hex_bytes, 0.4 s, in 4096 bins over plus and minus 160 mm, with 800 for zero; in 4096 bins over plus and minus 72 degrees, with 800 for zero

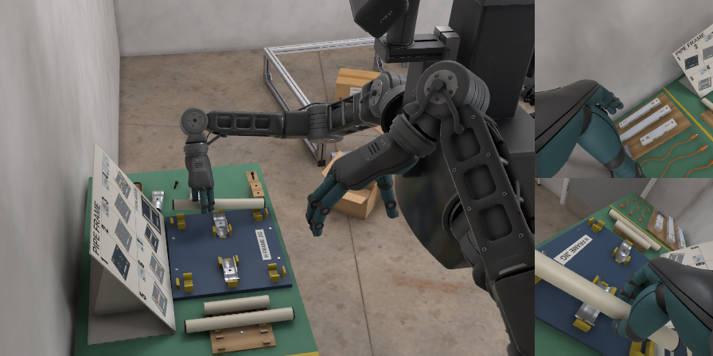R -141 1015 1312, 0 100 1, 19 1 -98, 21, tips 16 30 124, 23 65 125, 6 65 125, -10 43 55. L 137 552 696, 0 100 0, 99 0 17, 96, tips 15 12 123, 21 -106 124, 4 -106 125, -13 -107 122. Base. Camera 1848, 1 58 82, 100 -2 0

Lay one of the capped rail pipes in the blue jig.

7FB7DC83880084A7FFF1D800800800800800800800800800800800800800800800800800800000800800800800800800800800800800800800800800800
